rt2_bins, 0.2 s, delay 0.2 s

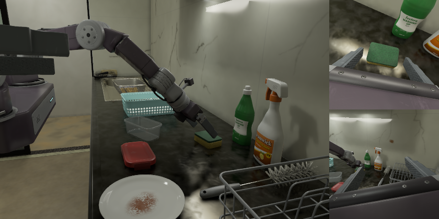R 247 -401 354, 96 27 -7, 28 -92 29, 110. L 675 -6 65, 67 14 -73, 21 -98 0, 110. Camera 302 -736 377, 28 92 -29, 96 -28 2

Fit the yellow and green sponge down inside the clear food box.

0 128 128 128 128 128 128 0 135 130 116 128 128 128 1
